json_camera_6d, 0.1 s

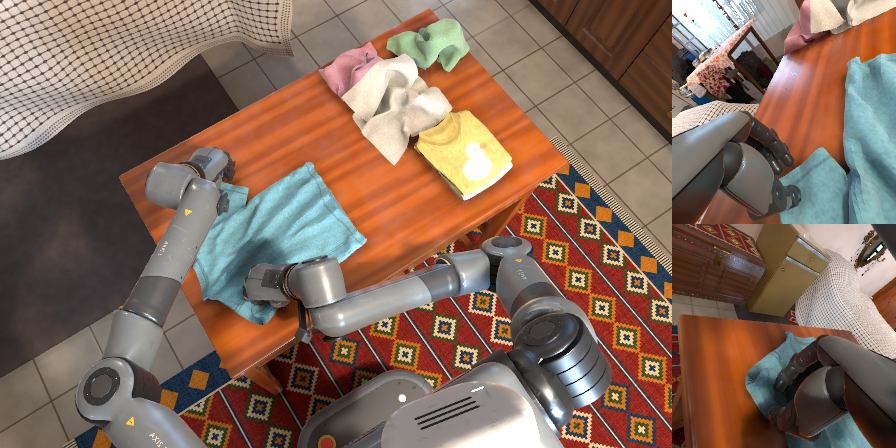R -130 147 1075, 1 35 94, -96 -25 10, 16, tips 17 30 123, 25 63 125, 6 63 125, -14 63 121. L -240 -87 1168, 1 35 93, -26 90 -34, 22, tips 17 -27 123, 25 -66 125, 6 -66 125, -14 -67 121. Base. Camera 1834, -1 -36 -93
{"right": {"position": [-0.130, 0.147, 1.075], "rotation": [-0.268, 0.902, -0.337, -0.963, -0.249, 0.100], "gripper": 0.016, "thumb": [0.017, 0.030, 0.123], "index": [0.025, 0.063, 0.125], "middle": [0.006, 0.063, 0.125], "ring": [-0.014, 0.063, 0.121]}, "left": {"position": [-0.240, -0.087, 1.168], "rotation": [0.966, 0.239, -0.104, -0.260, 0.904, -0.340], "gripper": 0.022, "thumb": [0.017, -0.027, 0.123], "index": [0.025, -0.066, 0.125], "middle": [0.006, -0.066, 0.125], "ring": [-0.014, -0.067, 0.121]}, "base": [0.000, 0.000, 0.000]}

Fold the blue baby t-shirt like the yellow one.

{"right": {"position": [-0.129, 0.148, 1.078], "rotation": [-0.268, 0.903, -0.337, -0.963, -0.247, 0.106], "gripper": 0.018, "thumb": [0.017, 0.030, 0.123], "index": [0.025, 0.065, 0.125], "middle": [0.006, 0.063, 0.124], "ring": [-0.014, 0.064, 0.121]}, "left": {"position": [-0.240, -0.085, 1.172], "rotation": [0.966, 0.239, -0.104, -0.260, 0.904, -0.340], "gripper": 0.021, "thumb": [0.017, -0.029, 0.123], "index": [0.025, -0.065, 0.125], "middle": [0.006, -0.066, 0.125], "ring": [-0.014, -0.064, 0.121]}, "base": [0.000, 0.000, 0.000]}
